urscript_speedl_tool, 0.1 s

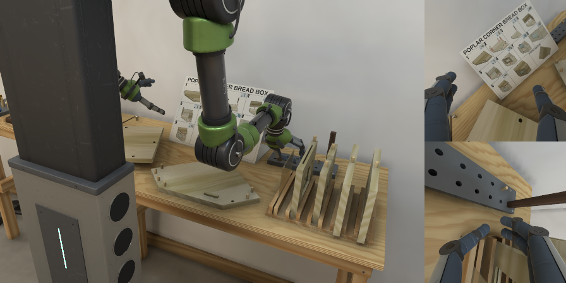R 320 582 1144, 67 72 18, 74 -67 -11, 18, tips 0 -18 145, 12 17 147, -12 17 146. L -210 422 1319, 67 40 63, 39 54 -75, 126, tips 0 75 145, 12 -74 147, -12 -74 147. Base. Camera 654, 1 42 91, 100 -2 0

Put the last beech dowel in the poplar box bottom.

speedl(in_tool([0.087, 0.031, 0.075, 0.13, -0.68, 1.34]), a=5) # right
rq_move(219) # right
set_thumb([0.000, 0.000, 0.000]) # right
set_index([0.000, 0.000, 0.000]) # right
set_middle([0.000, 0.000, 0.000]) # right
speedl(in_tool([0.000, 0.000, 0.000, 0.00, 0.00, 0.00]), a=5) # left
rq_move(0) # left
set_thumb([0.000, 0.000, 0.000]) # left
set_index([0.000, 0.000, 0.000]) # left
set_middle([0.000, 0.000, 0.000]) # left
set_base([0.000, 0.000, 0.00])
